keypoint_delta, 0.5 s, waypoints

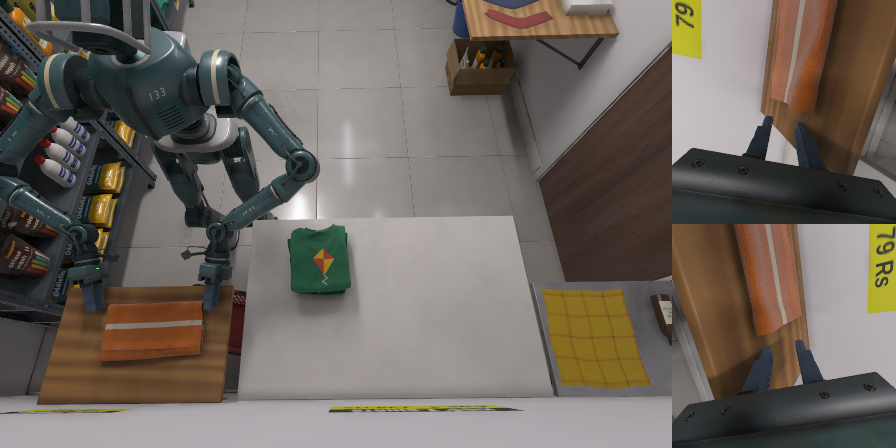R -711 1026 193, 16 41 -90, 8 -91 -40, 32. L -377 1024 198, -14 41 -90, 6 91 40, 32. Base. Camera 1182, -2 92 40, 100 2 0

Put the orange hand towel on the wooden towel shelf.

R501437541499507506500509502 L498437541502508506501510503 B500500500
